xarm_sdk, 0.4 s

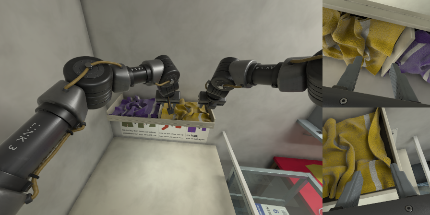R 765 -150 631, 62 -1 -79, -2 -100 0, 48. L 764 48 628, 62 -1 -79, 2 100 0, 48. Base. Head 7 31. Camera 139 12 991, 85 10 -52, 12 -99 0
right.set_servo_cartesian([765.3, -149.7, 630.6, 180.0, -38.0, -0.9])
right.set_gripper_position(371)
left.set_servo_cartesian([764.0, 48.0, 628.3, 179.7, 38.0, 178.9])
left.set_gripper_position(369)
base.move(0.0, 0.0, 0.0)
head.move(7.0, 31.4)

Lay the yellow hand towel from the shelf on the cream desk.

right.set_servo_cartesian([765.4, -149.9, 624.4, 180.0, -38.0, -0.9])
right.set_gripper_position(340)
left.set_servo_cartesian([765.2, 47.1, 623.1, 179.7, 38.0, 178.9])
left.set_gripper_position(339)
head.move(6.9, 31.5)
